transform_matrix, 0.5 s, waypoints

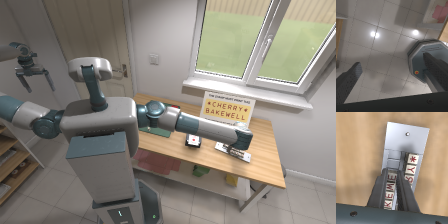R 120 -813 36, 0 0 -100, 79 -61 0, 18. L 474 439 457, 0 0 -100, 0 -100 0, 128. Base. Camera -543 -174 1112, 72 -16 -67, -18 -98 4
right matrix: 0.615 0.789 0.005 0.120 0.789 -0.615 0.001 -0.813 0.004 0.003 -1.000 0.036; gripper: 0.018
left matrix: 1.000 0.001 -0.001 0.474 0.001 -1.000 -0.001 0.439 -0.001 0.001 -1.000 0.457; gripper: 0.128
base: 0.000 0.000 0.000

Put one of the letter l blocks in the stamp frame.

right matrix: 0.612 0.790 -0.002 0.121 0.790 -0.612 -0.005 -0.811 -0.005 0.001 -1.000 0.046; gripper: 0.033
left matrix: 1.000 0.001 -0.001 0.475 0.001 -1.000 -0.001 0.439 -0.001 0.001 -1.000 0.457
base: 0.000 0.000 0.001
